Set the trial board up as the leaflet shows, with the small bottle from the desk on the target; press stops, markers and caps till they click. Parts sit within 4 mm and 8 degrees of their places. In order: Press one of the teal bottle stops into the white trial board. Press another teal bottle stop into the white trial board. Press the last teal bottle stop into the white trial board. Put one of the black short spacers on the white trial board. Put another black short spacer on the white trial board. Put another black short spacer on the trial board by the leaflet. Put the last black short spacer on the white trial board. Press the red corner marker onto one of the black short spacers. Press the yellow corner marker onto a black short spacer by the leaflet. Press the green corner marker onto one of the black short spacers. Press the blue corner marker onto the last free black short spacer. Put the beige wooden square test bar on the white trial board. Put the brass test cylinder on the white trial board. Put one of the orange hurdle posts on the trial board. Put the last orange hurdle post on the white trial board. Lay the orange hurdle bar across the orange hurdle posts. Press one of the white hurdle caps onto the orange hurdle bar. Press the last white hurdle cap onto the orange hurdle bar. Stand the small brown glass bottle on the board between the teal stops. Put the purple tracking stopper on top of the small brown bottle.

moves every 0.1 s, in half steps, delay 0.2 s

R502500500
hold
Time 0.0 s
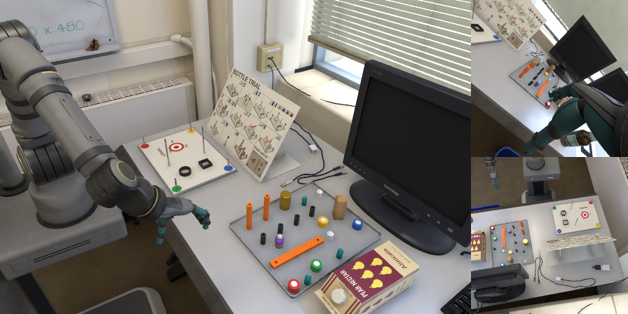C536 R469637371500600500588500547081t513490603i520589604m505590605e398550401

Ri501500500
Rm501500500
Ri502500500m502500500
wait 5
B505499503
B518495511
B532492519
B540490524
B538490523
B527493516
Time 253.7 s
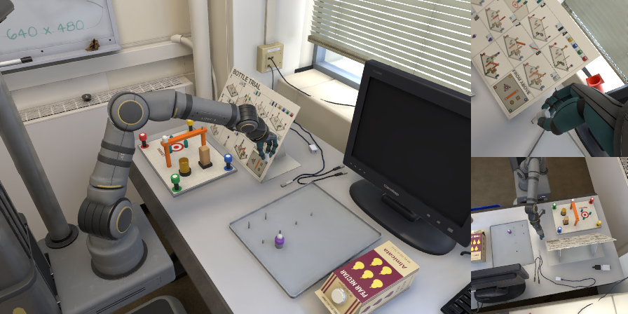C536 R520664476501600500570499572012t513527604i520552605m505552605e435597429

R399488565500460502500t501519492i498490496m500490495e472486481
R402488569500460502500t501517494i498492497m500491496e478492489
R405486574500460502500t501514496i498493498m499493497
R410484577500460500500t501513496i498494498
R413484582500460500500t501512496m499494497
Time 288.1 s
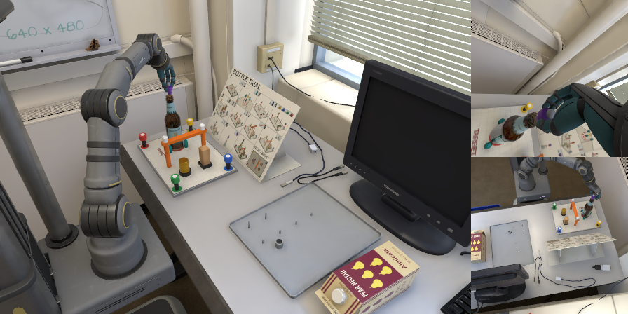C536 R438631535500600500528500596020t512524605i520555605m506557605e420596432

R502500499t501506499i499498500
R500504500t500505499
R498510501t500506499
R498518501m500497499
R500522500t500505499i499498499
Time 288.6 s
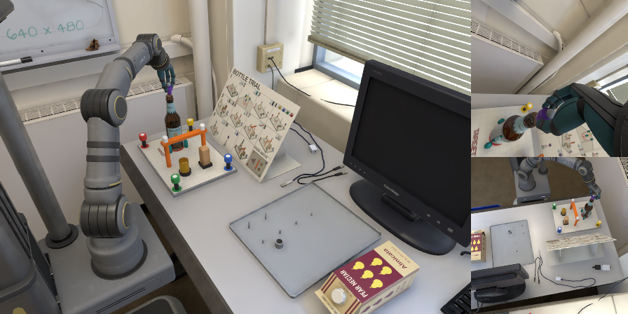C536 R437631535500600500528500596021t513523605i520555606m506558605e420596432

R503524497t500504499i500499499
R503524495
R503516497
Rt501507499i499498500
Rt501509498i499497500m500496499
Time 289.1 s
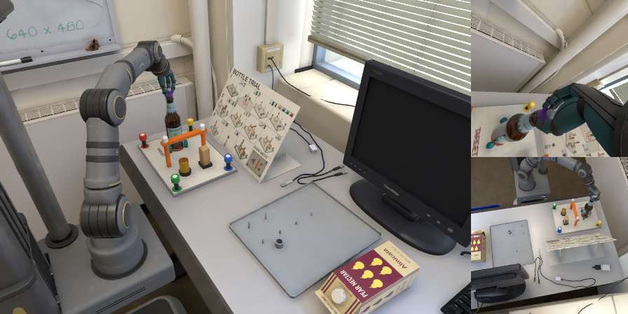C536 R437637535500600500528500596022t512523605i520555605m506558605e420596432

Ri499496499m500495498
Rt501509497
Rt501509498
Rt500507498i500497499m500497499
R502496499t500502500i500499500m500499500
R502494499t500499500i500501500m500501500
Rt500499500i500502500m500501500
Rt500498500i500502500m500502500
Rt500498500i500503500m500502500
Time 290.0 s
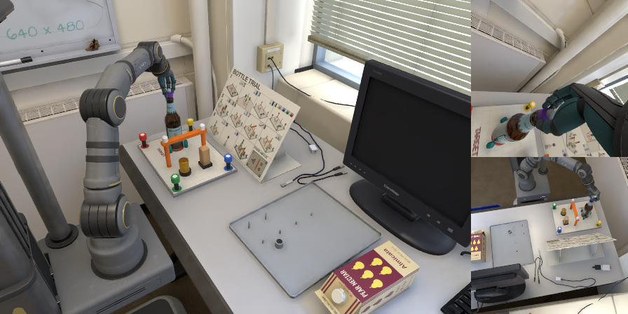C536 R437637535500600500528500596023t513522605i520556605m506559605e420596431

Rt500494500i500505500m500505500
Rm500504500
Rm500502500
R502494499i500502500
R502478499
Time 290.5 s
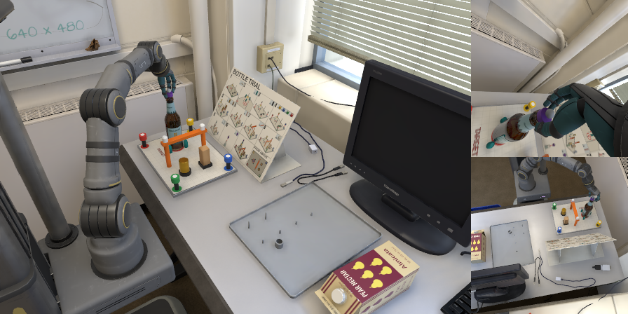C536 R437637535500600500528500596033t512517605i520561605m506563605e420596432

R503458495t500498500i500503500m500501500
R509436486t500492500i500508500m500507500
R519426472t500487500i500513500m500512500
R535432449
R548446427
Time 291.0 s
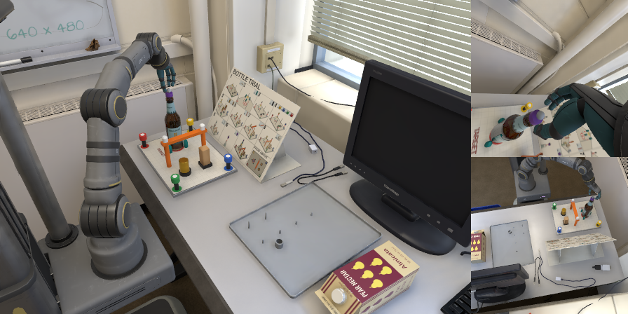C536 R438628533500600500528500596043t512512605i520567605m506567605e420596431

R557464413
R561474407
R560482409
R557486415
R542500436
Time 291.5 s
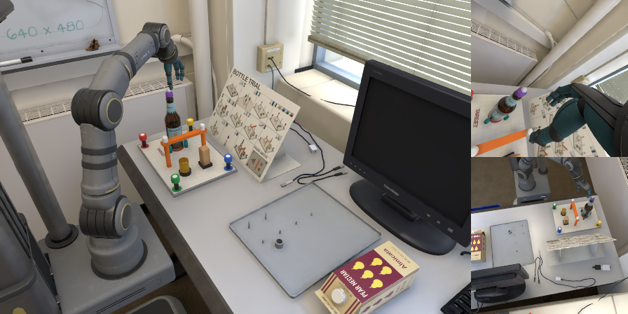C536 R450618516500600501528499596060t512503605i520576605m506575605e422590418

R528512459
R515514481
hold
hold
hold
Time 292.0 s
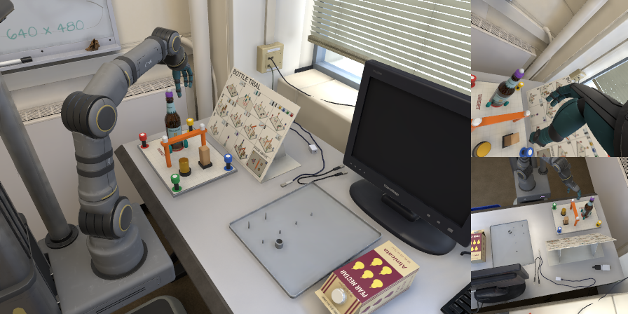C536 R457619504500600501528499596061t512503605i520576605m506575605e422587408

hold
hold
R500500500
hold
hold
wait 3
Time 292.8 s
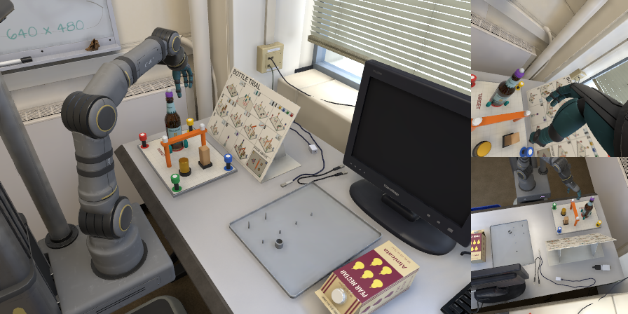C536 R457619504500600500528500596061t512503605i520576605m506575605e422587408

hold
hold
hold
hold
hold
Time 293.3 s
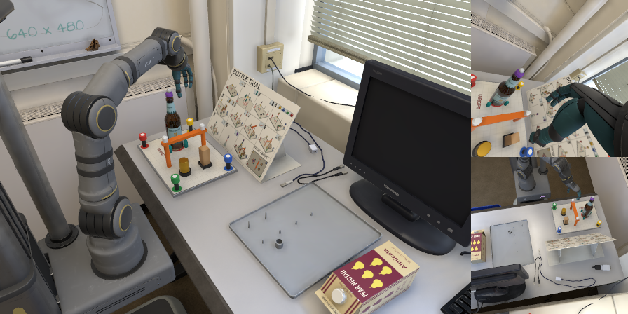C536 R457619504500600500528500596061t512503605i520576605m506575605e422587408

done
